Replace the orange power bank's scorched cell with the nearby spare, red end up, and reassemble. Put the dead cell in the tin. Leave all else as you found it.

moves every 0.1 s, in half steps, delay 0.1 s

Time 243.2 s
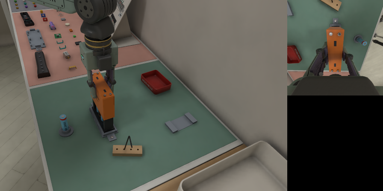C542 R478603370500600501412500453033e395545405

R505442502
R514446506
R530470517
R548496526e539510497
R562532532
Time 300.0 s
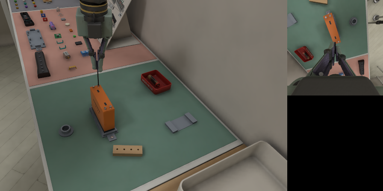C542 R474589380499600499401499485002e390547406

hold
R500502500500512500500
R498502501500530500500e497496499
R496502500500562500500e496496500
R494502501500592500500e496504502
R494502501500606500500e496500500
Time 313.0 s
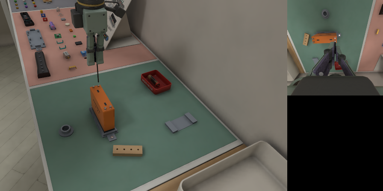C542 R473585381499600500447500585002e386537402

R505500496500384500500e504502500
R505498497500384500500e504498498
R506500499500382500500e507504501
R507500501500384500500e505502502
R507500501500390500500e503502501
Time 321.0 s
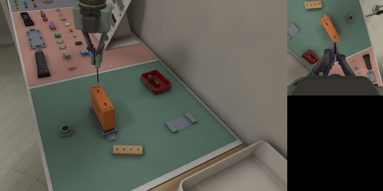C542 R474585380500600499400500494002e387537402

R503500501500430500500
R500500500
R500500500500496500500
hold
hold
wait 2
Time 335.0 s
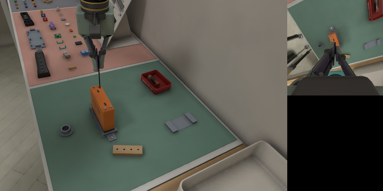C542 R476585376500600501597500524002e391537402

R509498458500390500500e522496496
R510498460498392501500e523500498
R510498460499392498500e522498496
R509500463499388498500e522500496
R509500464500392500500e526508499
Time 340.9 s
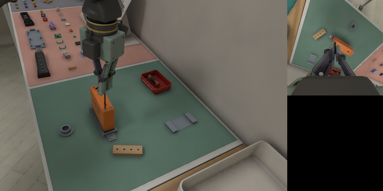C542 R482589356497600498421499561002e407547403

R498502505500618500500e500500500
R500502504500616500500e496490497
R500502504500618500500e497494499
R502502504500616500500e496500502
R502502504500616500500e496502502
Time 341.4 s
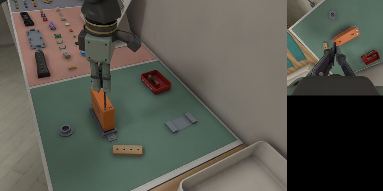C542 R481589357497600502518499598002e407546402

R504502503500618500500e497508504
R504502505499620498500e495504503
R505502502500616500500e496502502
R505502502500616500500e496502502
R504502500500618500500e500514504
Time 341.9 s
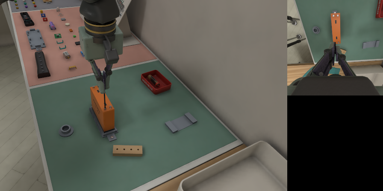C542 R482589359500600504595499530002e406546403

R504502500499618498500e495504503
R505502497500616500500e497508504
R505502497500616500500e496498500
R505502497500616500500
R503502496500616500500e499506503
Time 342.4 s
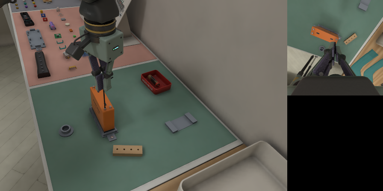C542 R483589358503600502570499429002e406547403

R503502496500610500500e498500501
R501502497500570500500
R500502500500526500500
hold
hold
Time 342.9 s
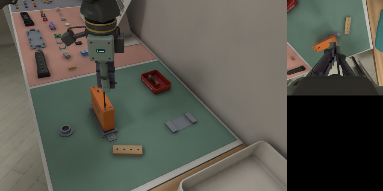C542 R483589358503600500504499400002e406549403

R500494500500486500500
R500488500500466500500
R501486502499430503500
R500488504500400504500
R499488507499386503500
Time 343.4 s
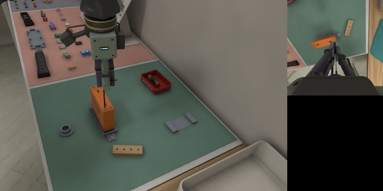C542 R483587358503600500530499405002e406545402

R498488505500384500500e488464488
R495494503500384500500e490478494
R495498503500382500500e497498499
R494500501500382500500e496498500
R494500501500380500500e498502501
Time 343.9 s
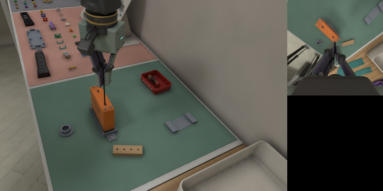C542 R483585359500600501598500479002e403537400

R495500498500384500500e495492498
R494500496500382500500e496498500
R496500495500384500500e500508504
R497500495500384500500e498500501
R497500495500386500500e500500500
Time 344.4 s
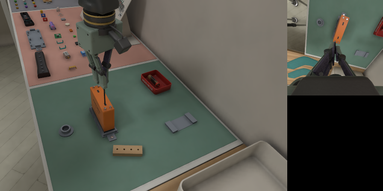C542 R481585358499600501562500578002e403537400

R497500495500384500500e498500501
R500500496500384500500e501502502
R502500495500380500500e503502501
R504500494500384500500e499496498
R504500494500382500500e502500499
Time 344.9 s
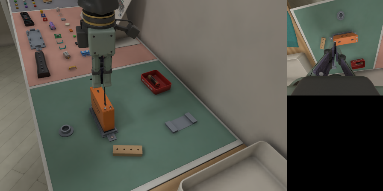C542 R481585357499600500461500592002e403537400

R505500496500382500500e504506503
R505500497500384500500e503502501
R506500499500384500500e503504501
R506500499500382500500e501494497
R506500499500382500500e497486495
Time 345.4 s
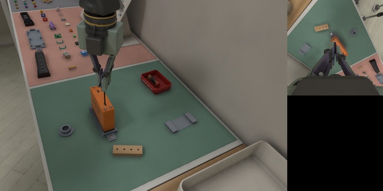C542 R482585356500600499400500508002e404538400

R505500502500392500500e498490496
R504500503500434500500
R501500502500474500500
hold
hold
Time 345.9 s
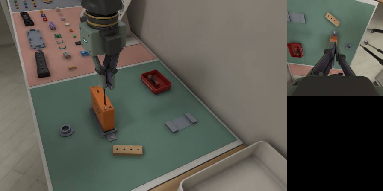C542 R483585356500600499421500438002e404535399

hold
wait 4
R499506498499500498500
R499512498501500497500
R500514500
R500514500
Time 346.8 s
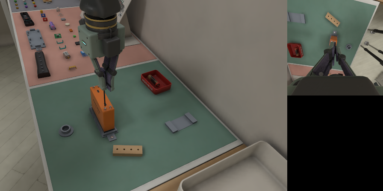C542 R483587356502600500421501438002e403535399

R500512500
R500510500
hold
R500502500
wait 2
R500502500500512500500e503514505
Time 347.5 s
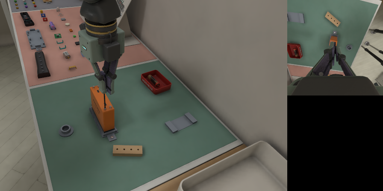C542 R483589356502600500421501438002e403536400

R497502499500530500500
R497502499500564500500
R495502498500598500500
R496502500500616500500
R494502501500618500500
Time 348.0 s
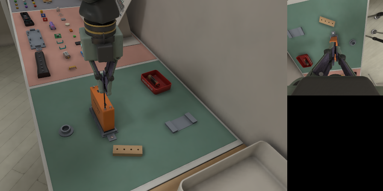C542 R482589356501600499402501478002e405542402

R495502503500618500500e503524507
R495502504500618500500e499508503
R496502506500618500500e496498500
R498502505500618500500e499506503
R499502507500618500500e498500501
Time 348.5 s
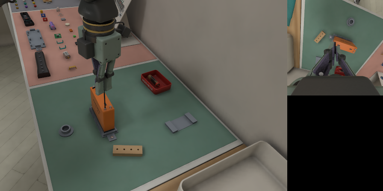C542 R481589357500600498436501576002e406547403

R501502506500616500500e497494499
R501502506499616498500e499496498
R503502505499616498500e499494498
R505502506500616500500e504502500
R506502504500616500500e506502499
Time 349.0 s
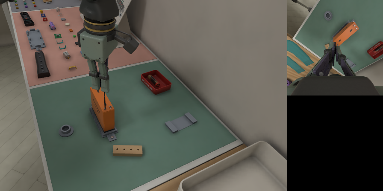C542 R481589358498600499539501592002e405547403

R508502503500618500500e506502499
R507502501499616498500e503494496
R507502501499618498500e504500498
R508502498500616500500e504498498
R507502497500618500500e506502499
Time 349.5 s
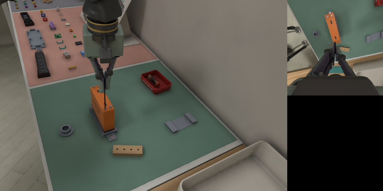C542 R482589359499600501600501509002e407547403

R506502495500616500500e505508502
R505502496499618498500e503506501
R504502494499618498500e500502500
R503502492500618500500e499496498
R501502493500610500500
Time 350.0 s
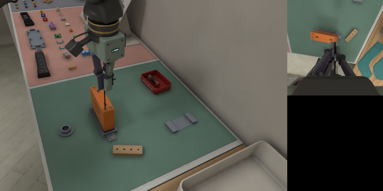C542 R484589358501600502554501416002e408547403

R500502496500568500500
hold
R500502500500504500500
hold
hold
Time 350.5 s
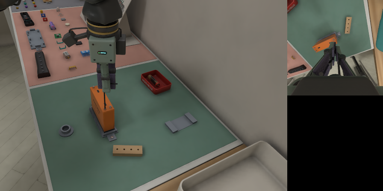C542 R484589357501600502504502400002e408549403

R500494500500486500500
R501488502500466500500
R500486504497432499500e486466494
R499488507497402499500
R496488506497386499500
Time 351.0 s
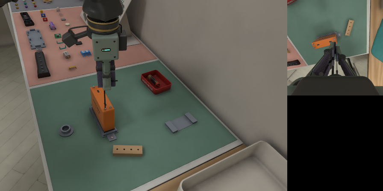C542 R484587357501600501529501404002e407545402

R495490504497384499500
R495494504500380500500e488480494
R495496503500382500500e498502501
R494500501500384500500e496498500
R493500499500384500500e496496500
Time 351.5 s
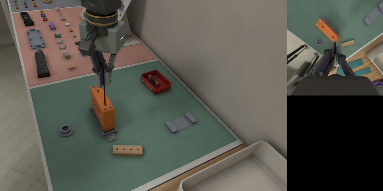C542 R483585359500600501598500481002e404538400

R495500498500384500500e495492498
R495500498500384500500e498502501
R494500496500382500500e497496499
R496500495500384500500e498500501
R497500495500382500500e504508503
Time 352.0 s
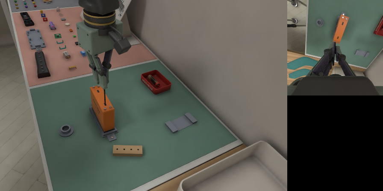C542 R481585358499600501564500577002e403537400

R499500494500384500500e500502500
R502500495500382500500e503502501
R502500495500382500500e500500500
R502500495500382500500e502500499
R502500495500384500500e503502501
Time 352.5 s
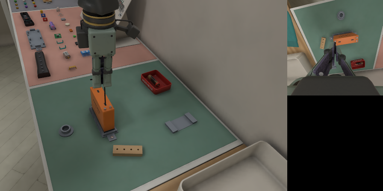C542 R481585357499600500460500592002e403537400

R505500496499384498500e503502501
R507500497500382500500e504502500
R506500499500384500500e504502500
R506500499500382500500e502498499
R506500499500384500500
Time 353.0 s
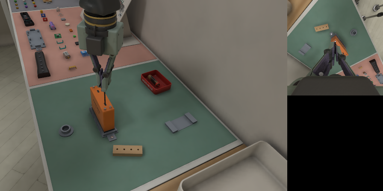C542 R482585356500600499400500508002e404538400

R505500502500390500500e497488495
R503500501500432500500e502510504
R501502502499474498500
R500500500
R500498500500500500500
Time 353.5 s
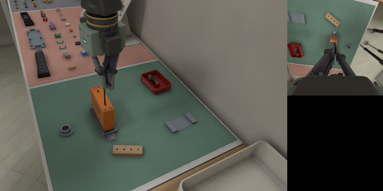C542 R483585356501600499421500438002e404537399

hold
hold
hold
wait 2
R500506500
R498512501497500499500
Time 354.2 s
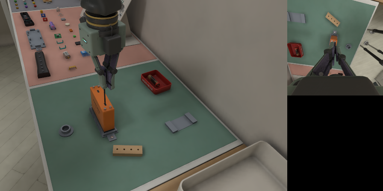C542 R483585356501600499421500438002e404536399

R498514501
R498514501
R500512500
R500510500
R500506500
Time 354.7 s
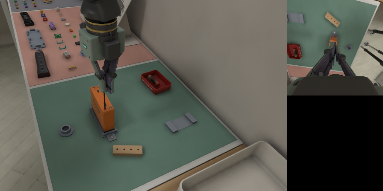C542 R483589356501600498421500438002e403538400

hold
hold
R500502500500512500500
R500502500500530500500
R497502499500564500500
R496502497500598500500e516546515
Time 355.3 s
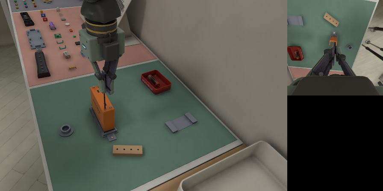C542 R483589356501600498416500446002e404539401

R495502498500616500500
R496502500500618500500e512530507
R496502502500618500500e504510503
R496502502500618500500e497494499
R497502504500616500500e500500500
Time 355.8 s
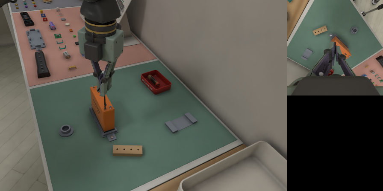C542 R482589356499600498410500543002e407547403

R497502504500618500500e498500501
R498502505500616500500e501506502
R500502504500620500500e497496499
R501502506500618500500e499496498
R503502505500616500500e497494499
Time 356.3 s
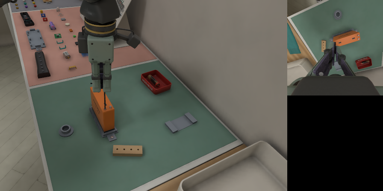C542 R481589357498600500496500600002e407547403

R504502505500618500500e501504502
R504502503500618500500e497496499
R505502502500616500500
R505502502500618500500e498500501
R507502501500616500500e499504503
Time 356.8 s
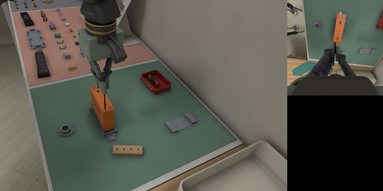C542 R481589358499600503587500550002e407547403

R506502499499618498500e494496501
R506502499500620500500e499506503
R505502497500618500500e498502501
R505502496500616500500e501506502
R505502496500620500500e498502501
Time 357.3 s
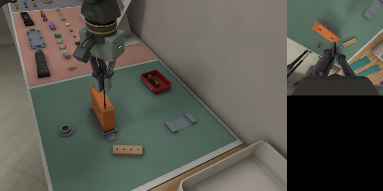C542 R483589358501600502585500447002e407547403

R502502495500616500500e498504501
R502502495498610501500
R501502497500570500500
R500502500500524500500
hold
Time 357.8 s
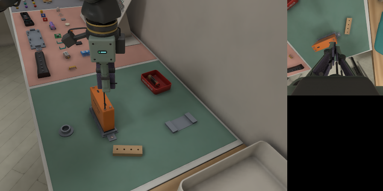C542 R484589357502600500506500400002e408550403

R500502500
R500500500500496500500
R500496500500486500500
R500488500500468500500
R499484503498432501500
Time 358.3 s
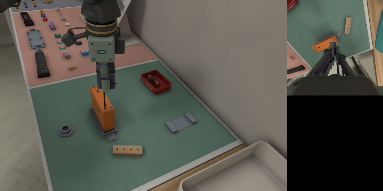C542 R483589357503600500508500400002e407550403

R500486504499400503500e488452488
R499490507499386503500e483444484
R496490506498386501500
R495494503499384498500e488480494
R495496503500380500500e495492498
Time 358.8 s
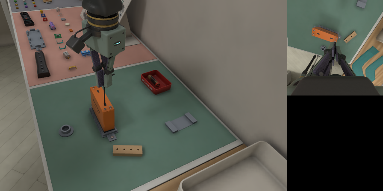C542 R483586359501600501580500440002e404538400

R494500501500382500500e498500501
R494500501500384500500e495494498
R495500498500384500500e497496499
R494500496500384500500e498502501
R496500495500382500500e497496499
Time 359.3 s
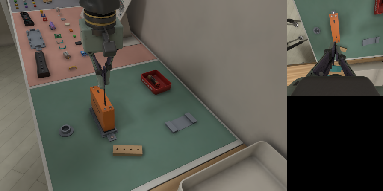C542 R482585359500600501590500544002e403537400

R496500495500382500500e500500500
R497500495500384500500e504506503
R499502494500382500500e501504502
R500500496500384500500e503504501
R502500495500386500500e499496498
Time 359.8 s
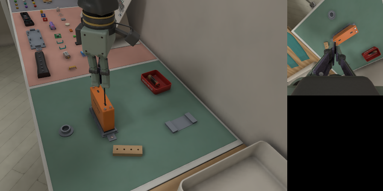C542 R481585357499600500502500600002e403537400

R504500494500384500500e503502501
R504500494500382500500e502498499
R505500496500384500500e502498499
R505500497500382500500e504508503
R506500499500382500500e503504501
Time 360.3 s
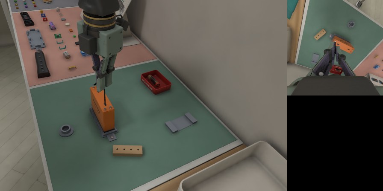C542 R481585356499600499413500549002e404537400

R506500499500382500500e503502501
R506500499500382500500
R505500502500390500500e489468487
R504498503500428500500
R501500502
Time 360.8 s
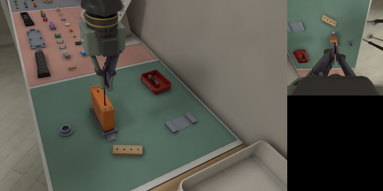C542 R483585356500600499415500447002e403534398

hold
hold
hold
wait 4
R502504499
R502510499501500502500
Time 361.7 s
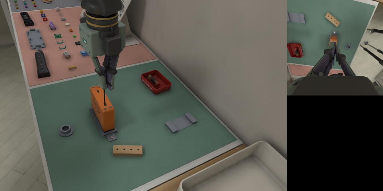C542 R483585356501600499421500438002e403533398

R500514500
R500514500
R500512500
R500510500
R500506500
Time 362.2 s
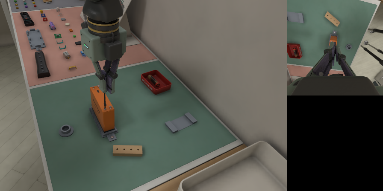C542 R483589356500600499421499438002e404534398

hold
hold
R499502498500512500500
R499502498500530500500
R496502497500564500500
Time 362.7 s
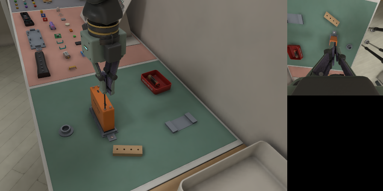C542 R483589356500600500418500443002e404534398

R495502498500598500500
R495502498500614500500e515550517
R493502499500620500500
R494502501500620500500
R495502503498616501500e499520507
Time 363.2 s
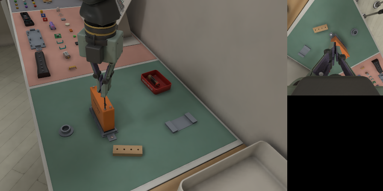C542 R482589355500600500405500532002e406544402

R495502504498618501500e497510504
R495502504500618500500e492498502
R496502506500616500500e495508504
R499502507500618500500e493502503
R500502509500618500500e491494500
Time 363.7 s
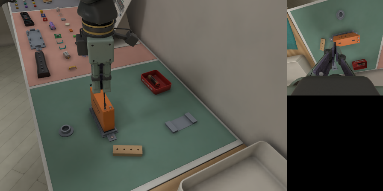C542 R480589357499600501485499599002e406547403

R502502508500616500500e494498501
R503502507500620500500e496504502
R505502506500618500500e500502500
R506502504500618500500e500500500
R508502503500618500500e503502501
